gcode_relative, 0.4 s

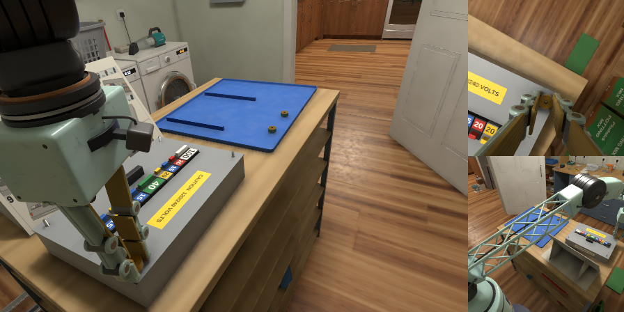R 1022 -361 980, 0 1 -100, 36 -93 -1, 24. Base. Camera 1305 -487 1312, -46 69 -55, 86 51 -9

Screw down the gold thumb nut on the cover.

G91 G1 X0.8 Y-0.7 Z-0.1 A0.0 B0.0 C0.0 S35.0
